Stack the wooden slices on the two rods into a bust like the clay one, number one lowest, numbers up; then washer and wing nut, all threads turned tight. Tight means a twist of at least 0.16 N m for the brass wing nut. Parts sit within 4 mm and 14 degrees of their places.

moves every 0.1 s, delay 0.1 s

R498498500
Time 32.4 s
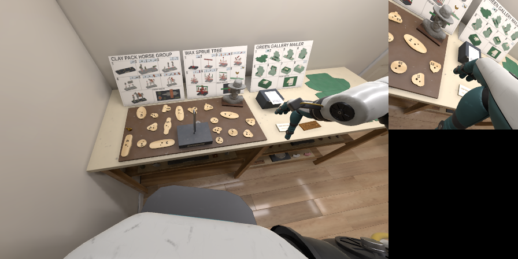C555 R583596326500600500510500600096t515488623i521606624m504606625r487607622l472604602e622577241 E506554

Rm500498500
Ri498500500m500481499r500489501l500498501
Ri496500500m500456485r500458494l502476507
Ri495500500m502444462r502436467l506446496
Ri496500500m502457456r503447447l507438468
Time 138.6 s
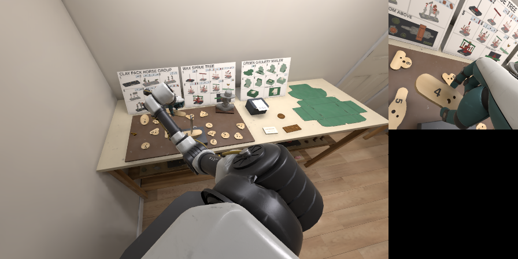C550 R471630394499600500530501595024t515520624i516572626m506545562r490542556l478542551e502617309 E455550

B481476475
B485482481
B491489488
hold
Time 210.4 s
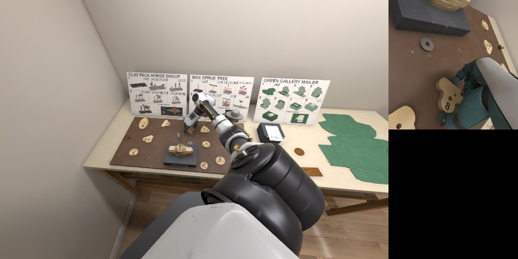C550 R493667390490598514418500442035t515514624i515584625m506544574r490540566l479539560e540607326 E455550

Ri500495500
Rt500503500i500495500
Rt500503500i500495500
Rt500504500
Rt500499500i501499500
Rt500504500i501495500r500500499l500500499
Rt500508499i501491499m500500497r500500497l500500497
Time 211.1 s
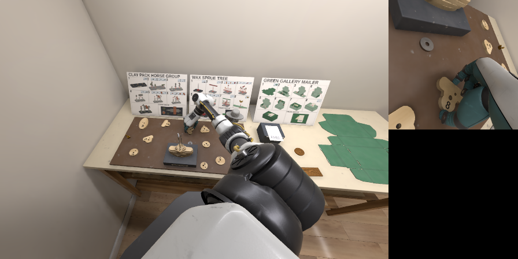C550 R493667390490598514418500442032t515516624i515582625m506544574r490540566l479539560e540607326 E455550

Rt500511499i501488499
R500495499m500500497r500500497
R500487499t501512498i501488499m500500497r500500497l501501498
R499479499500504500500m500500497l501501498
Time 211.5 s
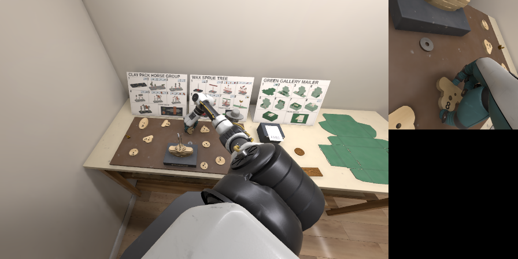C550 R493665390490598514418500442030t515517624i515580625m506544570r490540563l479540556e541607325 E455550

R497474499500510500500m500500497r500500497l501501498
R495475498500515500500m500500497r500500497l500500498
R494477498500518500500
R493481498500519500500m500500497r500501497l500500498
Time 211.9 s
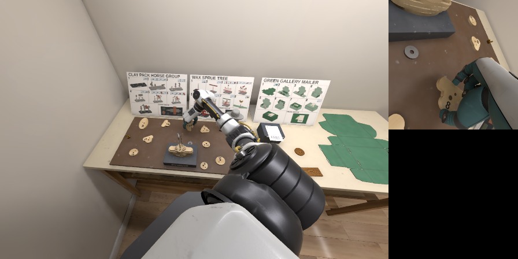C550 R492657390493599515411500455030t515517624i515580625m506544567r491540560l479540554e547606324 E455550

R493483499500519500500
R493485499500519500500m500500497l500501498
R493485498501520500500
R492486498501520500500m500501498r499501499
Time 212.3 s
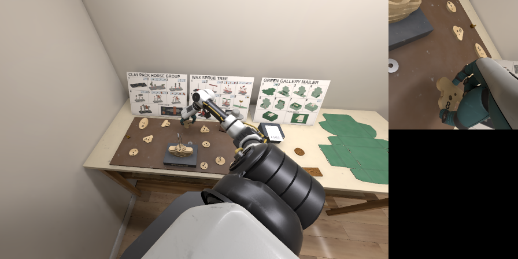C550 R489651390497599516402501480030t515517624i515580625m506544564r491541557l479541552e554606322 E455550

R492485498501520501500
R492485498500519501500
R493486497500520500500r500501499l500501499
R492486497500520500500
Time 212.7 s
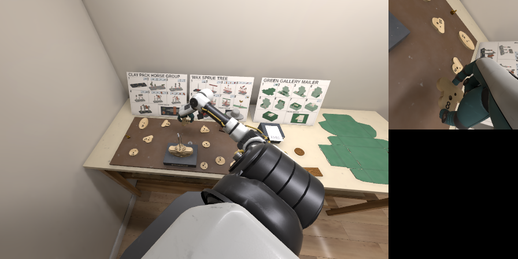C550 R486645390502599517401500511030t515517624i515580625m506545563r490542557l478542551e557607319 E455550

R492486497500520500500
R491486496500519500500
R490485494500519500500
R490485493501517500500
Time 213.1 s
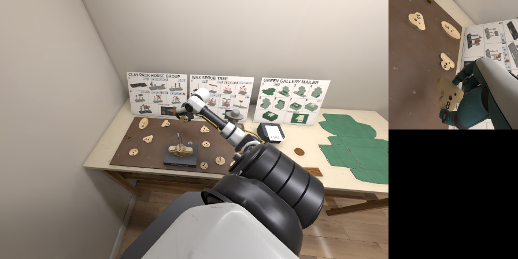C550 R484641389506599516406500535030t515517624i515580625m506545563r490542556l478542551e555610316 E455550

R492485493501514500500
R494489494500509499500
R497494497500504499500
hold
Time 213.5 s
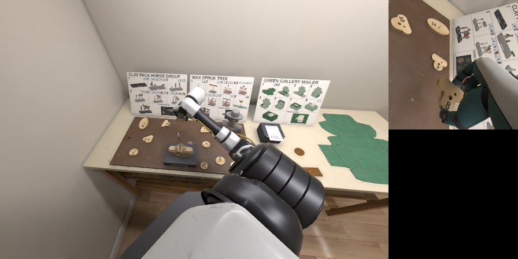C550 R481636387509599515413500550030t515517624i515580625m506545563r490542556l478542551e550615314 E455550

hold
R500499499500500500500
hold
B495505494
B486515484
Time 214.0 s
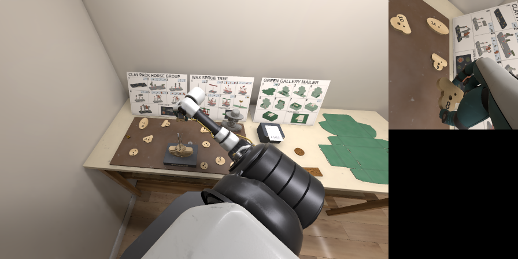C551 R481636386509599514414500550030t515517624i515580625m506545563r490542556l478542551e549615312 E455550

B477525473
B471532466
B468536462
B468535463
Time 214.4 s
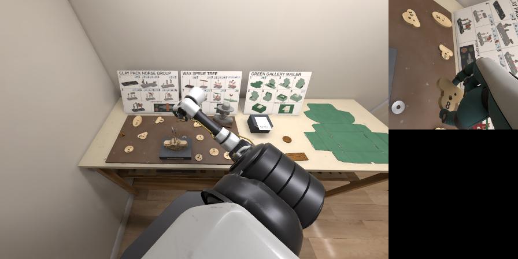C550 R481635385509598515414500550030t515517624i515580625m506545563r490542556l478542551e549615313 E455550

B472531467
B480523475
B490512487
hold
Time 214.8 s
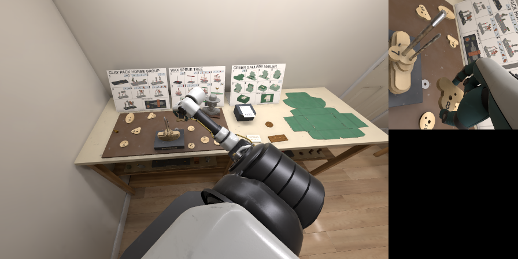C550 R481635389509598515414500550030t515517624i515580625m506545563r490542556l478542551e549615317 E455550

hold
hold
hold
R499495494
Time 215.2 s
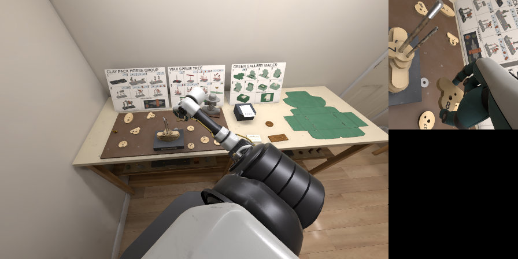C551 R481637386509599514414500550030t515517624i515580625m506545563r490542556l478542551e549615313 E455550

hold
hold
hold
R499498500500501500500
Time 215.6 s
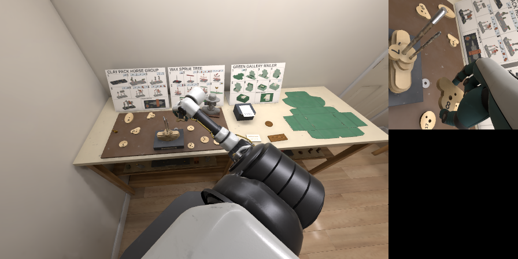C550 R481636387509599515414500550030t515517624i515580625m506545563r490542556l478542551e549615314 E455550

R496492496500505500500
R491484492500509500500
R487478491500514500500
R485474492500517500500
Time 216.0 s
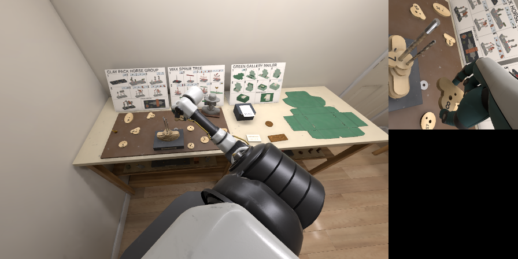C550 R478631385510599514420500560030t515517624i515580625m506545563r490542556l478542551e542618312 E455550

R485473494500519499500
R487473496500519499500
R488475497500519499500
R488477497500520500500
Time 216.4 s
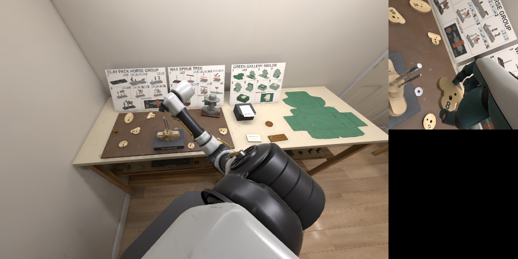C550 R474622383513599511436500577030t515517624i515580625m506545563r490542556l478542551e528620311 E455550

R488478495500520500500
R488479494500519499500
R488480493501519499500
R487483492501519499500
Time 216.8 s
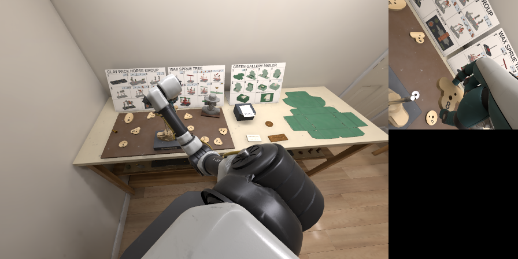C550 R469613381516599506462500592030t515517624i515580625m506545563r490542556l478542551e504618308 E455550

R487486489500519499500
R488488487500518500500
R490491487500515500500
R493494489500511500500
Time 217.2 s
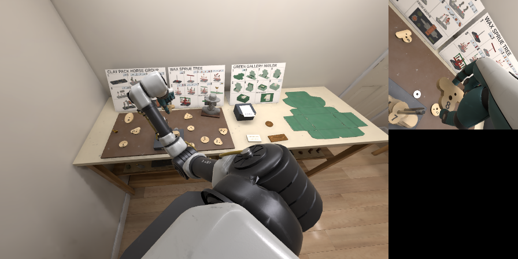C550 R465609377517599502485500599030t515517624i515580625m506545563r490542556l478542551e492615304 E455550

R496497492500506499500
hold
hold
hold
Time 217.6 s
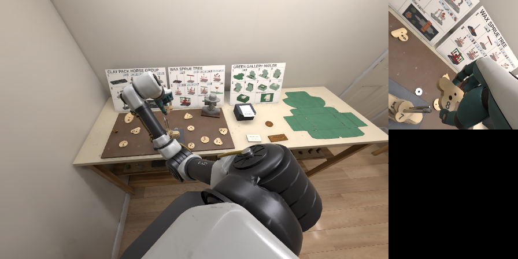C550 R464608375517598501491500600030t515517624i515580625m506545563r490542556l478542551e489614302 E455550

R496499490500501500500
R493500481
R492503477
R493505481
R496506488500501500500
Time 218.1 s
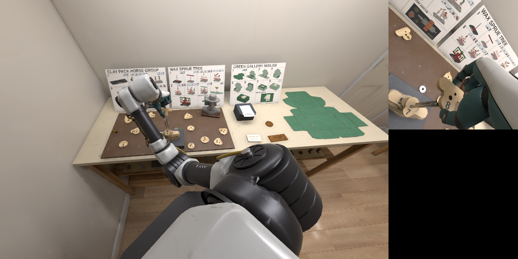C550 R461610369517598501492500600030t515517624i515580625m506545563r490542556l478542551e485616295 E455550

R499504495
R500503499
R500502499
R500502499
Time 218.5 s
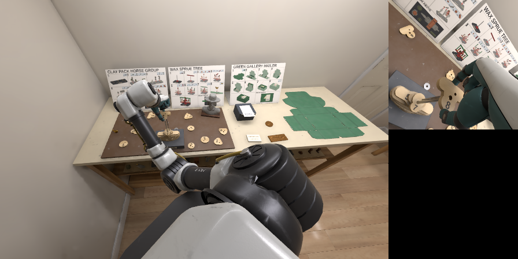C550 R460612368517598501493500600030t515517624i515580625m506545563r490542556l478542551e485616293 E455550

R500501498
hold
R500499498
Rt502512499i501488499r500501500
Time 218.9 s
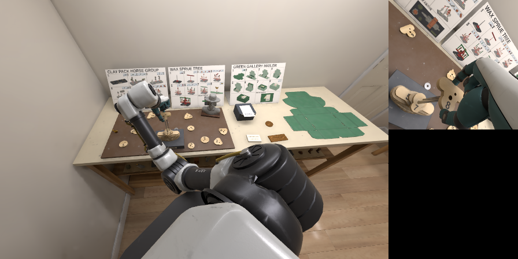C550 R461613368517598501493500600030t515517624i515580625m506545563r490542556l478542551e486617293 E455550

hold
hold
R501504499500499504500t501510498i501490499
R501509499500499508500t500508499i501492500
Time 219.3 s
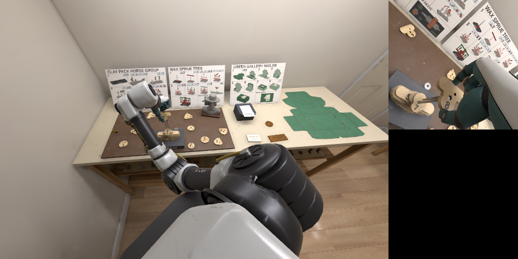C550 R461614368516599501492500600030t516517625i514580625m506545563r490543556l478542551e487617293 E455550

R503508499499500513500t500507499i501493500m500500501l500499501
R504503499499500517500t500506499r499500501
R504499499499500520500i500494499m500500502r500499502l501499502
R504499499499500520500t500505499m500500502
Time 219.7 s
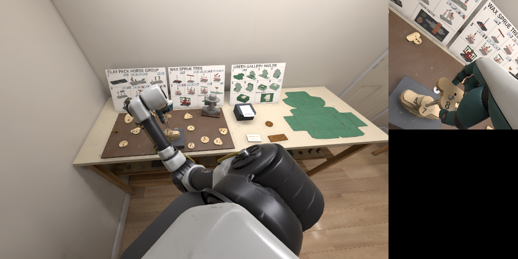C550 R461616368494600500492500600031t516516624i515580626m506545564r490543557l478541552e496622294 E455550

R503499499499500520500i501495499m500500502r500499502l501499502
R503499498498500519500t499503500i501495500m500499502
R503499497498500520500r500500501
R504500498498500520500m500500502r500500501l500500501
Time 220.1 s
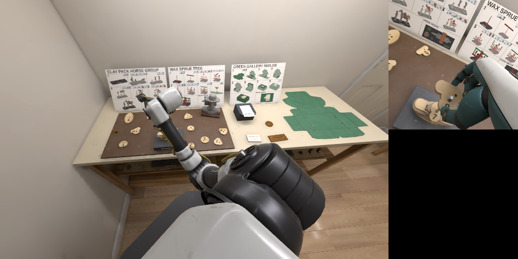C550 R461616368471596498492500600024t515521624i515578625m506544566r490542559l479540553e508625297 E455550

R504501498499500520500
R503501498499500517500m500500501
R500499497500500504500
R497498498500500491500r500500501
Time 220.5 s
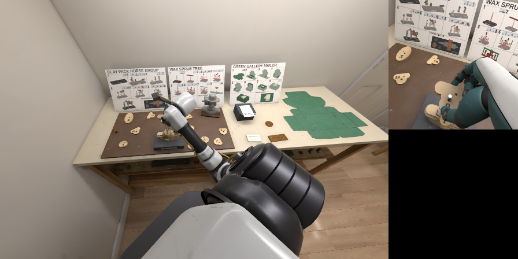C550 R461616368449586496492500600024t515522624i515578626m506544567r490542560l478540554e529627299 E455550

R495500497500500489500
R496503498
R500505498
R502505498500500501500
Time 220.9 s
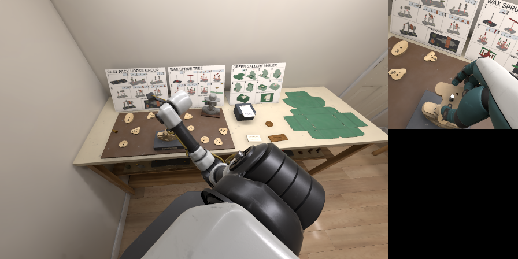C550 R461618368458591496492500600023t515523624i515578626m506544567r490542560l478540554e522627298 E455550

R502505498500500503500
R502507498500500503500
hold
Rm500500501
